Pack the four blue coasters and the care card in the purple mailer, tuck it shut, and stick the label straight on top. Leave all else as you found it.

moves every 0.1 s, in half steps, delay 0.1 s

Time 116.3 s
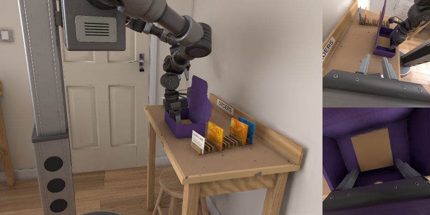C518 R523612518519598505525500403106e536510470 L535568576519565426403500475035e464492612

R503438499501500498500
R505416496501500498503
R511414470
R520426441e547434466
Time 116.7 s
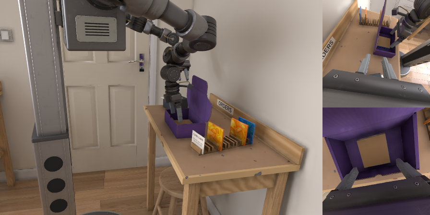C518 R524600517519598506526500403110e540502469 L535568576519565426403500475035e464492612

R530450414e554432449
R534470398
R537480393498500504500
R538484394497500505500
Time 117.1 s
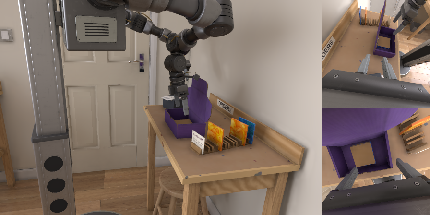C518 R530588501520598506525501403110e551490458 L535568576519565426403500475035e464492612

R547488398496498507500
R555492405494494511500
R564496409494492515500
R572500416495490518500
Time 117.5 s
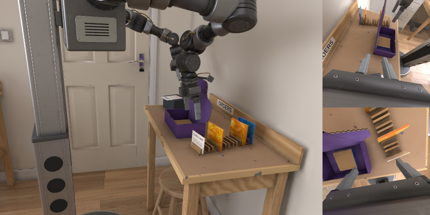C518 R540585480514599504527500404110e561486435 L535568576519565426403500475035e464492612

R581502432495488518500
R593504450494486515500
R601506481495484509500
R604506512498484504500
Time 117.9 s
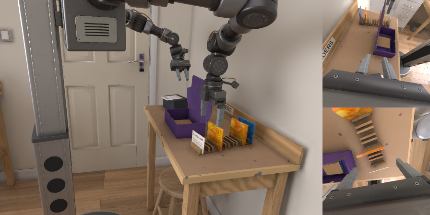C518 R557586464502600501536500407110e564484414 L535567575519565426403500475035e464492612

R601506540500488500500
R596506558500492500500
R588506569
R582504575499498497500
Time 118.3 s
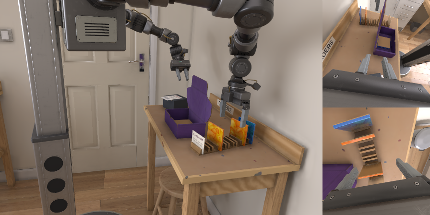C518 R579587471499600500544501410110e564484422 L535568576519565426403500475035e464492612

R574504573
R566504567
R550502551
R531502535
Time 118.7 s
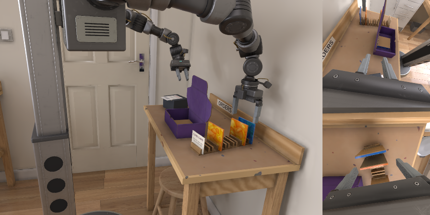C518 R595588486499600500545500411110e557489447 L535568576519565426403500475035e464492612

R515500519
R505500507
hold
hold
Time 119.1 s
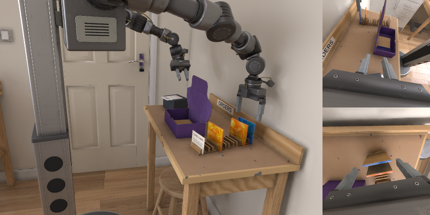C518 R600588490500600500545500411110e550494458 L535568576519565426403500475035e464492612

R499516502
R499530502
R497536501
R498532499
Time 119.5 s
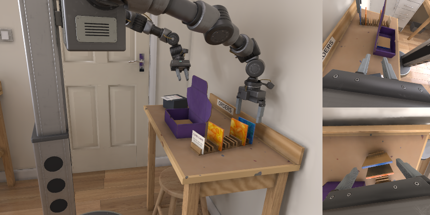C518 R600591490500600500545500411110e548498460 L535568576519565426403500475035e464492612

R499522497
hold
hold
R500500500502500501481
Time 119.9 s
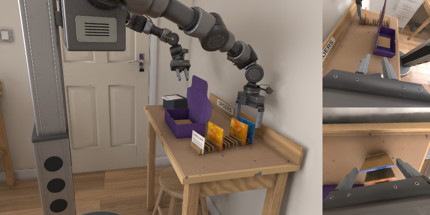C518 R600596490500600500545500411110e546502462 L535568576519565426403500475035e464492612

hold
hold
hold
hold
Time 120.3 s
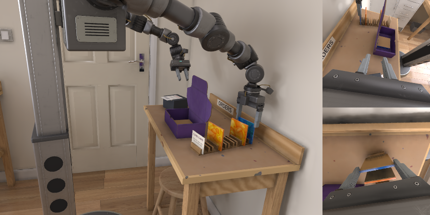C518 R600596490500600500545501411095e546502461 L535568576519565426403500475035e464492612

hold
R500484500
R500466500
R501436498
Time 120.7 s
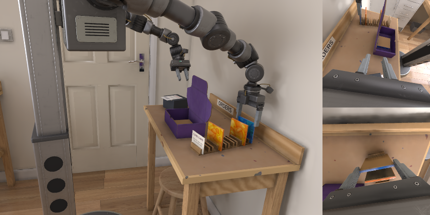C518 R600594490500600500545500411095e547501461 L535568576519565426403500475035e464492612

R496410498
R489396494500502500500
R476400485
R449428468499504502500
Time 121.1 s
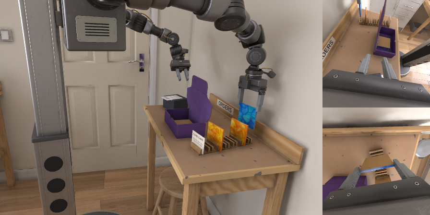C518 R598576490501600500544500410095e556485451 L535568576519565426403500475035e464492612

R422464454499504502500
R409486445500506500500e526478391 Le500500500
R404494442502506501500e518486403
R399500439501508503500e511496415
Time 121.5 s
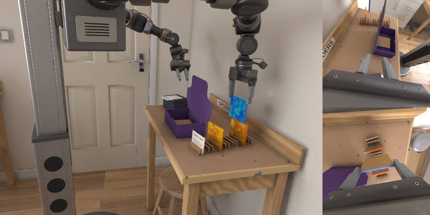C518 R582568480502600500541500409095e563476429 L535568576519565426403500475035e464492612

R398502441499508502500e505500430
R400502449500506500500e503488452 Le502498501
R398502462501506498500e502488474
R406504502504506488500e499498522
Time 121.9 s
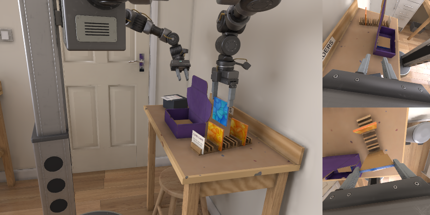C518 R561568469503600501537500407095e565474414 L535568576519565426403500475035e464492612

R418506552508506477500e497496587
R429506582509504471500e484486636
R436504595509502471500e468480662
R442510596509502471500e448486674
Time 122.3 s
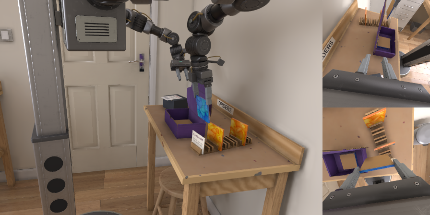C518 R545569480520598507533499406095e563472429 L535568576519565426403500475035e464492612

R449514595509504471500e427492676
R457520597510506473500e413500664
R469526597509508475500e411520634
R475530598509508478500e417538605
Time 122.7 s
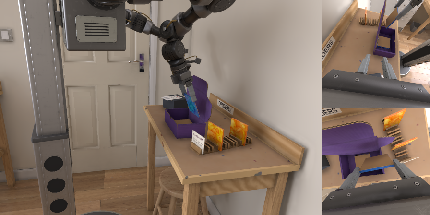C518 R535573501540591511530499405095e549470465 L534568576519565426403500475035e464492612

R480530589508506481500
R484522568506504485500e448544551
R491514543503502490500
R497508519502502496500
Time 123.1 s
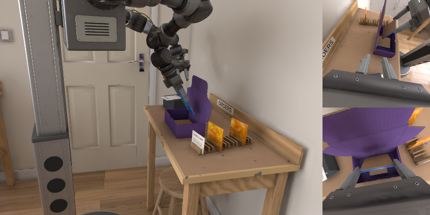C518 R531578518552585513526500403095e533479483 L534568576519565426403500475035e464492612

hold
hold
R498500499
R500500500
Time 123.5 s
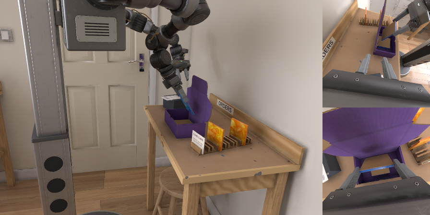C518 R531579520552584514525500403095e531481485 L535568576519565426403500475035e464492612

R504510502501500498500
R509524500
R512544502
R514558503e507560483
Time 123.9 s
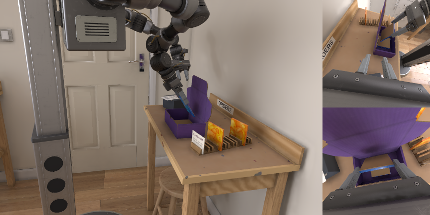C518 R532583520553584514525500403095e531483485 L534568576519565426403500475035e464492612

R503556499498500504500e509560480
R489548494498500508500e509550478
R479536493498500512500e511544474
R472528492496500516500e512532477
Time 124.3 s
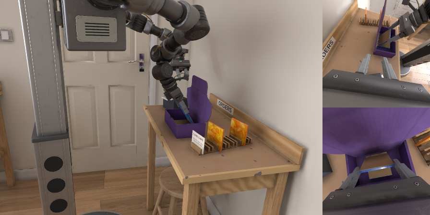C518 R532594520550586513525500403095e532495481 L535568576519565426403500475035e464492612

R475530491494500520500
R477532492496500520500
R480532494496500520500
R481532497494500520500e509526480
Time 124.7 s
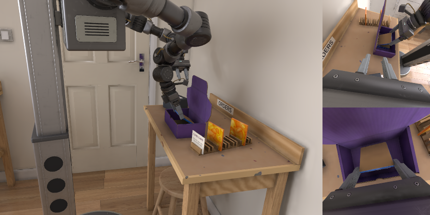C518 R526601518538592510525500403095e535500477 L535568576519565426403500475035e464492612

R484534496494500520500e508538472
R487536495497500519500
R491530495496500516500
R494524499498500512511
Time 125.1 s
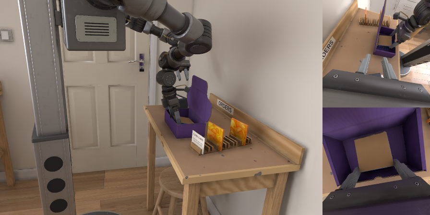C518 R523608518525597507525500403095e536507472 L535568576519565426403500475035e464492612

R496514500498500508500
hold
hold
hold
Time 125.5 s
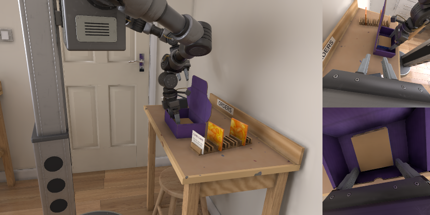C518 R522610518521598505525500403106e536509471 L535568576519565426403500475035e464492612

hold
R503486499
R504466500500502500503
R505438498
R509418491500500500504
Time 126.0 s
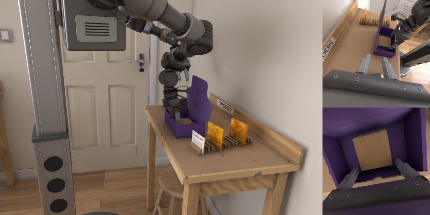C518 R523607518521598505525500403106e537507471 L535568576519565426403500475035e464492612

R518420462e544442473
R526438430499500502500e555430457
R531456408e557440440
R535474396e555464423
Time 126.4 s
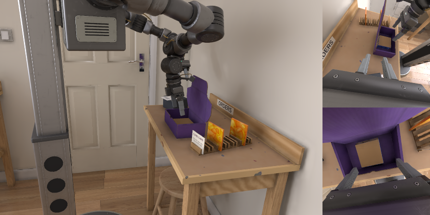C518 R526591510521598506525500403110e546494465 L534568576519565426403500475035e464492612

R535484392498498504500
R534492393496494507500
R536504394494490511500
R537516397494484515500
